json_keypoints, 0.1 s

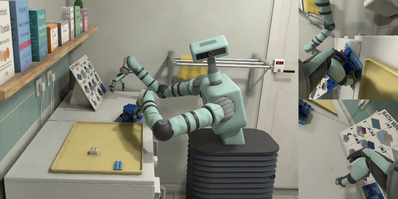R 639 -414 927, -1 0 -100, 86 51 -1, 64, tips 13 1 104, 18 78 105, 3 78 105. L 520 -28 885, 54 -17 -83, 28 96 -1, 16, tips 14 -20 91, 14 -59 92, 5 -37 54. Base. Camera 497 1696 1527, -3 -95 -30, -100 2 4
{"right": {"points": [640.0, -414.0, 1046.7, 603.1, -435.5, 926.9, 675.4, -392.6, 926.4], "thumb": [13.0, 0.8, 104.1], "index": [18.1, 77.5, 105.5], "middle": [3.3, 77.6, 105.2]}, "left": {"points": [455.5, -7.6, 983.8, 524.9, -10.5, 884.4, 514.9, -44.9, 884.8], "thumb": [13.9, -19.6, 90.7], "index": [14.3, -58.8, 91.8], "middle": [5.5, -37.4, 53.6]}, "base": [0.0, 0.0, 0.000]}

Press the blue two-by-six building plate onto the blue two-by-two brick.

{"right": {"points": [640.3, -414.3, 1046.2, 603.2, -435.7, 926.5, 675.7, -392.7, 926.0], "thumb": [12.3, 0.3, 103.9], "middle": [3.3, 77.4, 105.2]}, "left": {"points": [473.6, -12.1, 1000.1, 525.7, -17.4, 891.6, 519.7, -37.4, 891.7], "thumb": [14.6, -27.0, 88.2], "index": [15.4, -51.3, 89.1], "middle": [5.5, -37.5, 53.6]}, "base": [0.0, -0.2, 0.000]}
